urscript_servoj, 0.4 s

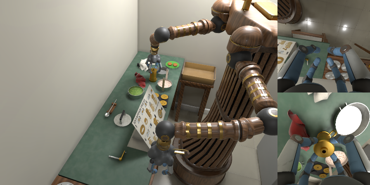R joints -26 90 126 112 -75 -57 118, 535 -410 125, 0 0 -100, -88 48 0, 68, tips 0 -41 178, 42 0 178, 0 47 178, -46 1 178. L joints 95 89 -98 97 88 -82 -48, 498 721 303, 0 0 -100, -64 77 0, 40, tips 0 30 179, 29 0 179, 0 -30 179, -29 0 179. Torso joints 507. Base. Camera 575 1267 1246, 5 -76 -65, -100 -7 1
servoj([-0.4557, 1.5747, 2.2002, 1.9607, -1.3023, -0.9987, 2.0565]) # right
rq_move(166) # right
set_thumb([0.000, -0.041, 0.178]) # right
set_index([0.042, 0.000, 0.178]) # right
set_middle([0.000, 0.047, 0.178]) # right
set_ring([-0.046, 0.001, 0.178]) # right
servoj([1.6531, 1.5482, -1.7147, 1.6857, 1.5272, -1.4271, -0.8345]) # left
rq_move(203) # left
set_thumb([0.000, 0.030, 0.179]) # left
set_index([0.029, 0.000, 0.179]) # left
set_middle([0.000, -0.030, 0.179]) # left
set_ring([-0.029, 0.000, 0.179]) # left
set_torso([0.507])
set_base([0.000, 0.000, 0.0000])

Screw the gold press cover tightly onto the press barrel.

servoj([-0.3997, 1.6354, 2.2748, 1.9637, -1.3233, -0.9046, 2.8135]) # right
rq_move(185) # right
set_thumb([0.000, -0.019, 0.168]) # right
set_index([0.010, 0.000, 0.162]) # right
set_middle([0.000, 0.012, 0.163]) # right
set_ring([-0.013, 0.000, 0.163]) # right
servoj([1.6528, 1.5472, -1.7160, 1.6862, 1.5253, -1.4260, -0.8334]) # left
set_index([0.030, 0.000, 0.179]) # left
set_middle([0.000, -0.029, 0.179]) # left
set_ring([-0.030, 0.000, 0.179]) # left
set_torso([0.509])
set_base([0.000, 0.000, -0.0004])
